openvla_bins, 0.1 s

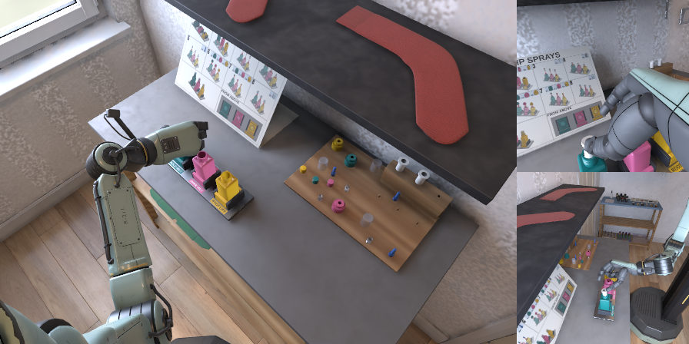R -175 -113 942, 10 -23 97, 98 -17 -14, 32, tips 22 17 149, 20 84 149, 8 53 82, -13 50 73. Base. Camera 888, -1 -55 -83

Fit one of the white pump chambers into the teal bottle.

147 132 126 128 127 129 48 128 128 128 128 128 128 128 127 129 128 128 129 128 128 128
